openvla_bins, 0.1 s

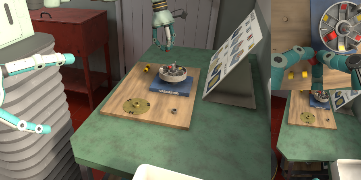R -176 -8 420, 49 -2 87, 78 45 -43, 142, tips 0 -82 147, 71 41 147, -71 41 147. L 134 -181 949, 22 92 33, 16 30 -94, 9, tips 0 10 144, 13 -4 146, -13 -5 146. Base. Camera 1323, -3 -85 -52

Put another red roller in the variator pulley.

128 128 128 128 128 128 255 128 128 128 128 128 128 128 128 128 127 133 115 131 154 151 0 128 128 128 128 128 128 128 128 128 128 128 128
